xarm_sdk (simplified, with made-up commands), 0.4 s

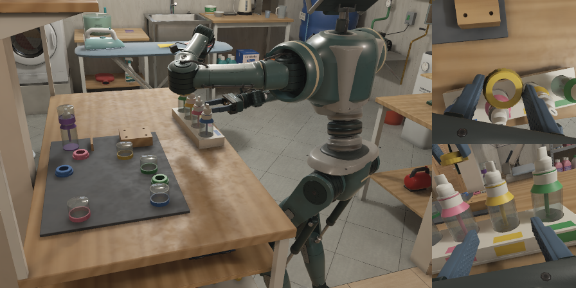R 479 129 75, 38 92 -8, 92 -38 -1, 70. L 464 287 188, 24 23 -94, 71 -70 1, 53. Base. Camera -602 1170 639, 64 -63 -44, -69 -72 3
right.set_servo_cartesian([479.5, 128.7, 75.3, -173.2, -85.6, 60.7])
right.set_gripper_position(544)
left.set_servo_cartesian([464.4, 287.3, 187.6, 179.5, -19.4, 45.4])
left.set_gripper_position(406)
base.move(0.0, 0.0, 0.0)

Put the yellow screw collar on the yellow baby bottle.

right.set_servo_cartesian([479.5, 128.5, 75.7, -173.5, -85.5, 61.0])
left.set_servo_cartesian([486.8, 201.1, 205.7, 179.7, -19.4, 43.8])
left.set_gripper_position(312)
